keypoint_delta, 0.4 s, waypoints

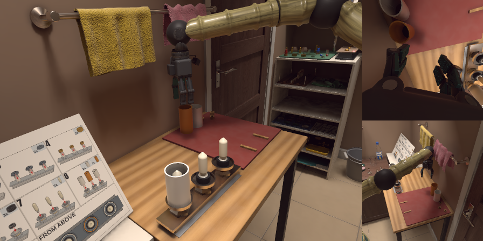R -10 288 858, 0 100 0, 33 0 -94, 70. Camera 1315, -2 41 91, 100 6 0

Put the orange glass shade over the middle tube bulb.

R504520579497501504504501497
